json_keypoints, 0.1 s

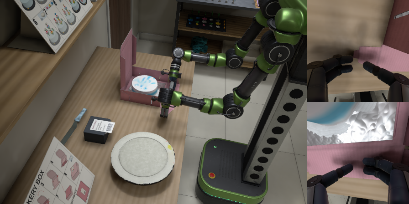R 531 -40 4, 0 20 -98, 2 -98 -20, 20, tips 0 -19 129, 12 18 130, -12 18 130. L 523 187 20, 0 -11 -99, 3 -99 11, 20, tips 0 20 130, 12 -18 130, -12 -18 131. Base. Camera 360 1401 1221, 14 -72 -68, -97 -24 5
{"right": {"points": [531.4, -63.2, 122.1, 530.4, -20.1, 8.3, 531.3, -59.0, 0.5], "thumb": [0.0, -18.7, 129.0], "index": [11.5, 18.2, 130.3], "middle": [-11.5, 18.1, 130.3]}, "left": {"points": [522.9, 199.9, 139.2, 524.0, 166.9, 22.0, 522.9, 207.1, 17.7], "thumb": [0.0, 19.5, 129.8], "index": [11.5, -18.2, 130.3], "middle": [-11.5, -17.9, 130.7]}, "base": [0.0, 0.0, 0.000]}

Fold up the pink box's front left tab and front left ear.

{"right": {"points": [530.9, -65.5, 112.4, 528.8, -16.8, 0.1, 530.0, -64.3, -10.0], "thumb": [0.0, -18.6, 129.0], "index": [11.5, 25.2, 135.8], "middle": [-11.5, 28.0, 135.3]}, "left": {"points": [524.8, 197.2, 128.8, 525.8, 169.6, 10.3, 524.7, 210.4, 7.8], "thumb": [0.0, 20.0, 130.3], "index": [11.5, -18.4, 130.3], "middle": [-11.5, -18.3, 130.8]}}
